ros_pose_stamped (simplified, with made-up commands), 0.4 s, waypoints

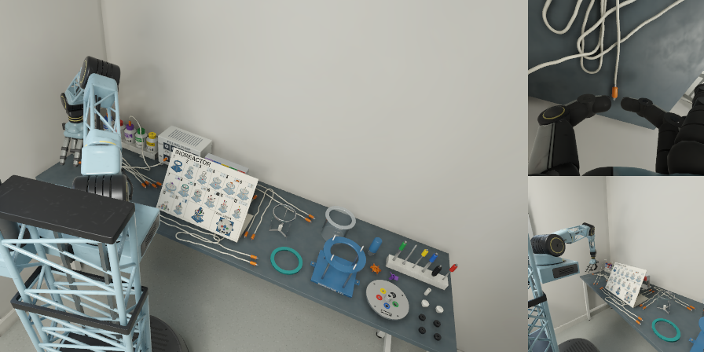R 700 502 871, -8 -1 -100, -98 -15 8, 14, tips 0 -20 157, 30 125 157, 0 18 160, -30 124 157. Base. Camera -588 -432 2015, 78 1 -62, 15 -97 17
pose: {position: {x: 0.7004, y: 0.5023, z: 0.8710}, orientation: {x: 0.758, y: -0.650, z: -0.028, w: 0.031}}
gripper: {position: 0.0140}
thumb: {thumb_x: 0.0000, thumb_y: -0.0196, thumb_z: 0.1573}
index: {index_x: 0.0303, index_y: 0.1248, index_z: 0.1565}
middle: {middle_x: 0.0000, middle_y: 0.0177, middle_z: 0.1597}
ring: {ring_x: -0.0303, ring_y: 0.1242, ring_z: 0.1568}
base: {forward: 0.0000, left: 0.0000, turn_left: 0.000}

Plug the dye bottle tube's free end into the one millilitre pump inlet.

pose: {position: {x: 0.6963, y: 0.4988, z: 0.8078}, orientation: {x: 0.756, y: -0.654, z: -0.021, w: 0.027}}
thumb: {thumb_x: 0.0000, thumb_y: -0.0186, thumb_z: 0.1574}
index: {index_x: 0.0303, index_y: 0.1241, index_z: 0.1569}
middle: {middle_x: 0.0000, middle_y: 0.0167, middle_z: 0.1597}
ring: {ring_x: -0.0303, ring_y: 0.1239, ring_z: 0.1572}
